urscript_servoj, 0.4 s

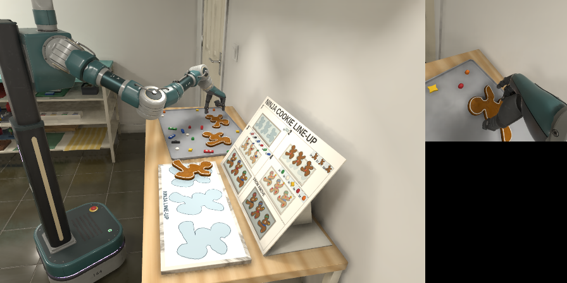R joints 49 51 -41 85 43 -69 35, 650 -343 55, 1 1 -100, 97 -23 0, 57, tips 15 -2 125, 15 96 125, 6 43 74, -10 40 66, -21 39 60. Torso joints 686. Base. Camera -259 -1273 554, 62 64 -46, 73 -68 5
servoj([0.8513, 0.8966, -0.7201, 1.4762, 0.7559, -1.2092, 0.6148])
rq_move(104)
set_thumb([0.015, -0.002, 0.125])
set_index([0.015, 0.096, 0.125])
set_middle([0.006, 0.043, 0.074])
set_ring([-0.010, 0.040, 0.066])
set_little([-0.021, 0.039, 0.060])
set_torso([0.686])
set_base([0.000, 0.000, 0.0000])

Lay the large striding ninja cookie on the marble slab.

servoj([0.8017, 0.9495, -0.6982, 1.4818, 0.7893, -1.1633, 0.5883])
set_thumb([0.015, -0.001, 0.125])
set_base([0.000, 0.000, -0.0001])
